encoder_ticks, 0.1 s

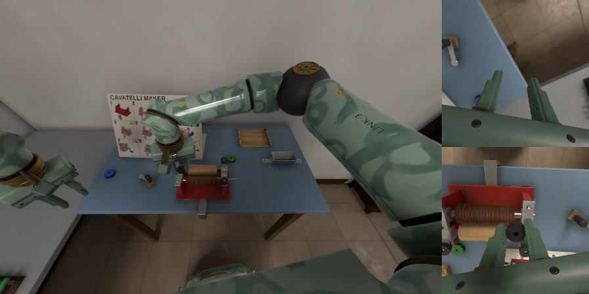R joints 102 0 -105 85 -110 90 -127, 434 63 179, 0 1 -100, -7 100 1, 25. L joints 122 74 -124 122 -117 92 -123, 386 352 197, 0 -1 -100, -62 79 -1, 36. Torso joints 337. Base. Camera 144 -14 591, 66 -13 -74, -19 -98 0
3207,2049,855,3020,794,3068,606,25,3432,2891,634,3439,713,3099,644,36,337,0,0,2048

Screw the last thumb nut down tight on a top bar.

3183,1998,844,2950,800,3049,535,1,3432,2890,635,3439,713,3098,645,36,337,0,0,2048
